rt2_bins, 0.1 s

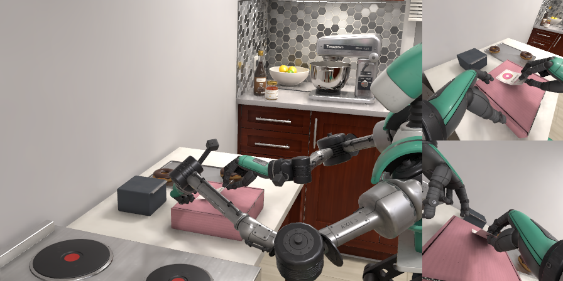R 546 -4 112, 67 0 -74, 73 -10 67, 0, tips 15 40 123, 23 50 124, 6 53 123, -10 43 56, -22 42 51. L 578 108 108, -31 -55 -77, -87 50 0, 90, tips 15 6 125, 24 -100 126, 6 -99 126, -10 -40 66, -22 -39 59. Base. Camera 103 1293 681, 34 -89 -30, -93 -36 0

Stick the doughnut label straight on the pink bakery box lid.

0 126 128 123 128 128 128 255 128 128 128 128 128 128 128 128 128 128 128 128 128 128 128 128 127 123 128 128 128 16 128 128 128 128 128 128 128 128 128 128 128 128 128 128 128 128 128 128
